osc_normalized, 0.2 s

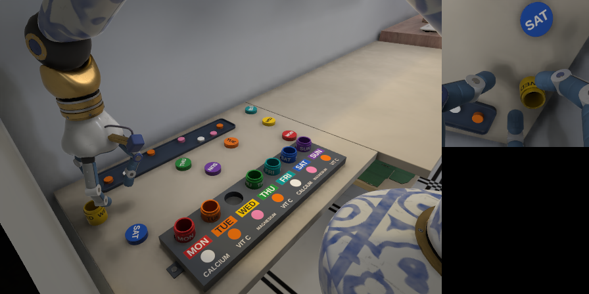R 546 252 73, 0 2 -100, 16 99 2, 45, tips 0 -31 146, 26 15 146, -26 15 147. Base. Camera 132 347 395, 62 -55 -56, -69 -72 -5

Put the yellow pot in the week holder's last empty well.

[0.086, 0.147, -0.025, 0.007, 0.001, 0.070, 0.36, 0.000, 0.000, 0.000, 0.000, 0.000, 0.000, 0.000, 0.000, 0.000, 0.000, 0.000, 0.000]
